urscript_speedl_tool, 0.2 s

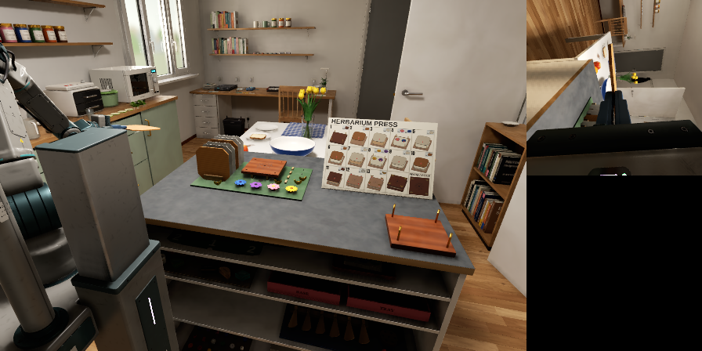R -577 322 1173, 44 20 88, 9 -98 17, 3. Base. Camera 560, 0 42 91, 100 1 0

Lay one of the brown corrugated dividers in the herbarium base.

speedl(in_tool([0.000, 0.000, 0.000, 0.00, 0.00, 0.00]), a=5)
rq_move(254)
set_base([-0.298, -0.001, 0.02])
